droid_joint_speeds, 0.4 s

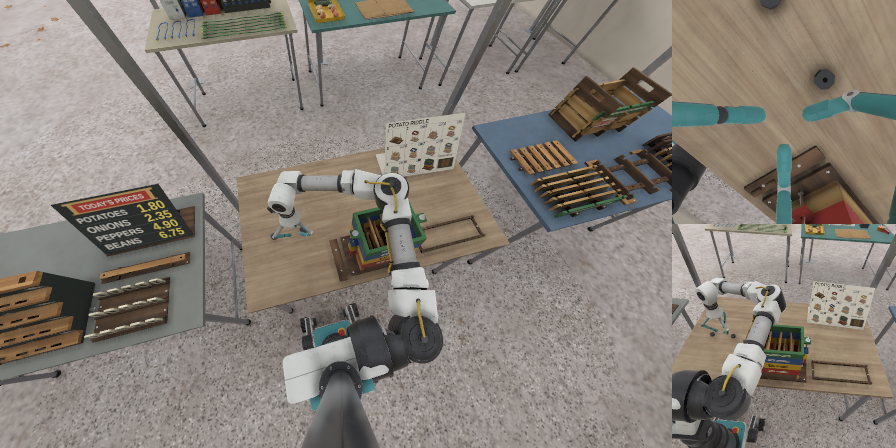R joints 103 16 -106 83 -80 78 -47, 532 48 121, -1 -1 -100, 38 -92 0, 41, tips 0 -26 167, 23 13 168, -23 14 168. Torso joints 308. Base. Camera 99 -21 1052, 42 -11 -90, -26 -97 0

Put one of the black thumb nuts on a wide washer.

[-0.29, -0.56, -0.01, -0.85, -0.05, -0.05, -1.10, 0.77, 0.000, 0.000, 0.000, 0.000, 0.000, 0.000, 0.000, 0.000, 0.000, -0.002, 0.000, 0.000, 0.000]
